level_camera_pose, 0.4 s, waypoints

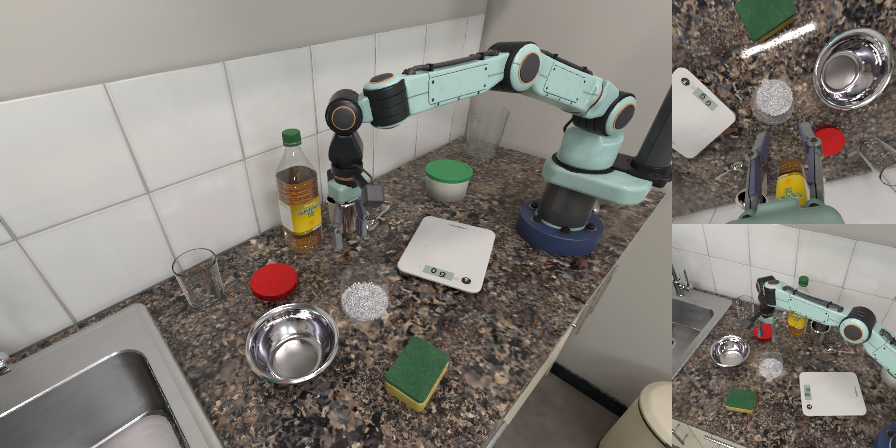R 7 347 459, 1 100 0, -80 1 -60, 38. Camera 1432, -2 58 82, 100 4 0
R502587365501600500420501440038

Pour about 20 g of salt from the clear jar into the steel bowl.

R499591360500600500414500450038
